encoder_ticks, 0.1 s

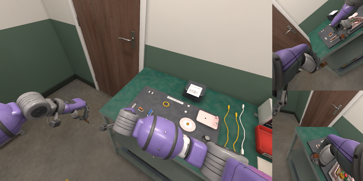R joints 47 10 -72 100 3 -87 67, 398 79 90, 0 0 -100, 100 10 0, 8, tips 15 30 124, 15 61 125, 7 45 63, -10 43 56. L joints 17 69 -26 116 58 -46 7, 393 282 134, 1 0 -100, -88 48 0, 0, tips 15 -41 124, 23 -53 125, 6 -54 125, -10 -42 56. Torso joints 525. Base. Head 5 45. Camera 102 7 624, 71 6 -70, 8 -100 0
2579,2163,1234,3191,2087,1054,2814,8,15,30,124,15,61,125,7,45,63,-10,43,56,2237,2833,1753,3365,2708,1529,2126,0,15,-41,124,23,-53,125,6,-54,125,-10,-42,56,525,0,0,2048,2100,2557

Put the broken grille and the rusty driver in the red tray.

2578,2240,1268,3296,2120,1019,2791,0,17,46,119,18,45,119,7,45,63,-10,43,56,2237,2833,1753,3366,2707,1528,2126,0,17,-57,118,22,-45,122,5,-46,121,-10,-41,57,526,0,0,2048,2100,2557
